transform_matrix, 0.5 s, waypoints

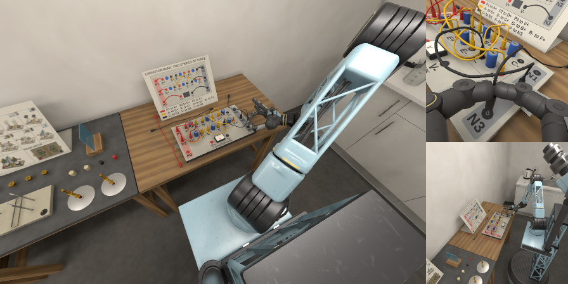R 488 -291 88, 68 65 -34, 72 -68 12, 0, tips 0 -15 158, 30 124 158, 0 6 161, -30 126 155. Base. Camera 4 172 790, 51 -24 -83, -43 -90 0
matrix: 0.149 0.719 0.679 0.488 0.325 -0.684 0.653 -0.291 0.934 0.123 -0.336 0.088; gripper: 0.000; thumb: 0.000 -0.015 0.158; index: 0.030 0.124 0.158; middle: 0.000 0.006 0.161; ring: -0.030 0.126 0.155
base: 0.000 0.000 0.000

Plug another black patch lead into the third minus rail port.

matrix: 0.149 0.719 0.679 0.492 0.325 -0.684 0.653 -0.287 0.934 0.123 -0.336 0.074; thumb: 0.000 -0.012 0.157; index: 0.030 0.128 0.154; middle: 0.000 0.000 0.157
